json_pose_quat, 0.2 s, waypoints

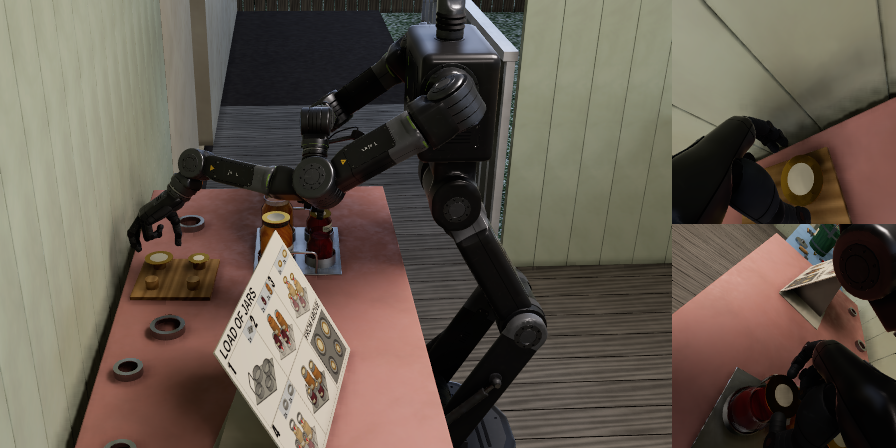R 284 61 126, 0 0 -100, 8 100 0, 27, tips 17 18 107, 17 76 108, 6 44 65, -10 42 58, -22 41 52. L 665 87 74, 0 -1 -100, -98 -19 0, 76, tips 15 -1 125, 23 -92 126, 6 -92 125, -10 -40 66, -21 -39 60. Base. Camera 354 1930 1026, -5 -90 -44, -100 5 1
{"right": {"position": [0.284, 0.061, 0.126], "rotation": [0.000, 0.038, 0.999, 0.000], "gripper": 0.027, "thumb": [0.017, 0.018, 0.107], "index": [0.017, 0.076, 0.108], "middle": [0.006, 0.044, 0.065], "ring": [-0.010, 0.042, 0.058], "little": [-0.022, 0.041, 0.052]}, "left": {"position": [0.665, 0.087, 0.074], "rotation": [0.003, 0.770, -0.638, 0.002], "gripper": 0.076, "thumb": [0.015, -0.001, 0.125], "index": [0.023, -0.092, 0.126], "middle": [0.006, -0.092, 0.125], "ring": [-0.010, -0.040, 0.066], "little": [-0.021, -0.039, 0.060]}, "base": [0.000, 0.000, 0.000]}

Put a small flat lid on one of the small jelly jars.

{"right": {"position": [0.286, 0.060, 0.091], "rotation": [-0.001, 0.038, 0.999, 0.000], "gripper": 0.012, "thumb": [0.016, 0.021, 0.106], "index": [0.017, 0.071, 0.107], "middle": [0.006, 0.044, 0.066], "ring": [-0.010, 0.041, 0.058], "little": [-0.021, 0.041, 0.052]}, "left": {"position": [0.665, 0.088, 0.074], "index": [0.023, -0.093, 0.126], "middle": [0.006, -0.091, 0.125]}}
